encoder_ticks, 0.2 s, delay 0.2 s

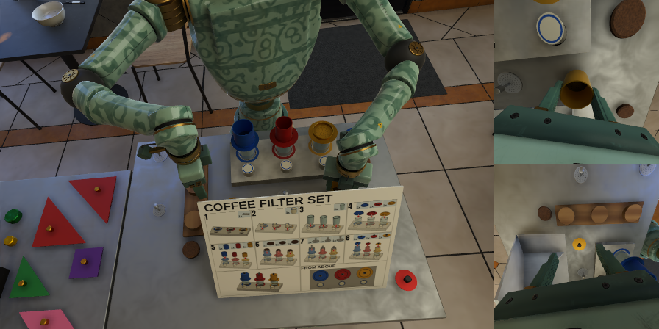R joints 88 49 -76 99 129 -123 1, 487 -262 200, 0 0 -100, -100 -1 0, 72. L joints 74 18 -79 71 103 -106 57, 539 101 51, -1 0 -100, 49 87 0, 53. Torso joints 368. Base. Camera 867 -176 838, -52 5 -85, 24 97 -9
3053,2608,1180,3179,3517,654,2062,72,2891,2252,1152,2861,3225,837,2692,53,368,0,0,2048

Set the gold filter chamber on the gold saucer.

3053,2608,1179,3180,3517,654,2062,72,2959,2311,1139,3010,3331,762,2819,47,368,0,0,2048
